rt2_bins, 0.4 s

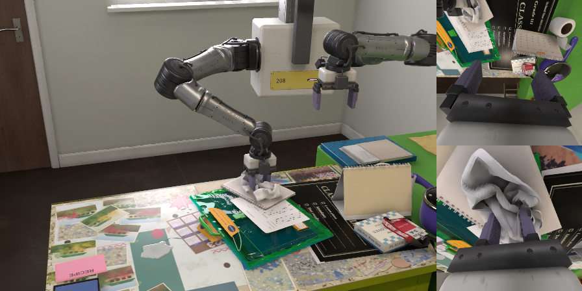R 424 -204 807, 0 0 -100, -17 99 0, 38. L 506 -8 1107, 0 0 -100, 0 100 0, 94. Base. Camera 1746 -487 1549, -91 10 -41, 11 99 0

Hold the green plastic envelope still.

0 128 128 128 128 128 128 190 128 128 128 128 128 128 0 128 128 128
